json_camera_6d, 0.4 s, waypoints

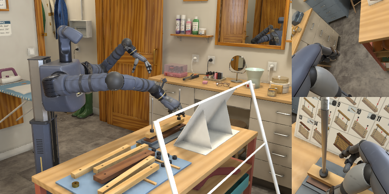R 178 99 1844, 24 77 59, 83 15 -54, 56, tips 15 4 126, 19 92 128, 4 56 109, -10 40 66, -21 39 59. L -33 -179 2223, 0 97 26, -99 -4 14, 96, tips 15 12 123, 21 -106 124, 4 -106 125, -13 -107 122, -28 -104 102. Base. Camera 687, 0 -97 -26
{"right": {"position": [0.178, 0.099, 1.844], "rotation": [0.501, -0.621, 0.603, 0.831, 0.150, -0.536], "gripper": 0.056, "thumb": [0.015, 0.004, 0.126], "index": [0.019, 0.092, 0.128], "middle": [0.004, 0.056, 0.109], "ring": [-0.010, 0.040, 0.066], "little": [-0.021, 0.039, 0.059]}, "left": {"position": [-0.033, -0.179, 2.223], "rotation": [-0.141, 0.258, -0.956, -0.990, -0.039, 0.136], "gripper": 0.096, "thumb": [0.015, 0.012, 0.123], "index": [0.021, -0.106, 0.124], "middle": [0.004, -0.106, 0.125], "ring": [-0.013, -0.107, 0.122], "little": [-0.028, -0.104, 0.102]}, "base": [0.000, 0.000, 0.000]}

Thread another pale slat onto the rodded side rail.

{"right": {"position": [0.178, 0.099, 1.844], "rotation": [0.501, -0.621, 0.603, 0.831, 0.150, -0.536], "gripper": 0.096, "thumb": [0.015, -0.013, 0.123], "index": [0.024, 0.106, 0.124], "middle": [0.006, 0.106, 0.126], "ring": [-0.010, 0.041, 0.066], "little": [-0.021, 0.039, 0.059]}, "left": {"position": [-0.033, -0.179, 2.223], "rotation": [-0.141, 0.258, -0.956, -0.990, -0.039, 0.136], "gripper": 0.096, "thumb": [0.015, 0.012, 0.123], "index": [0.021, -0.106, 0.124], "middle": [0.004, -0.106, 0.125], "ring": [-0.013, -0.107, 0.122], "little": [-0.028, -0.104, 0.102]}, "base": [0.000, 0.000, -0.001]}
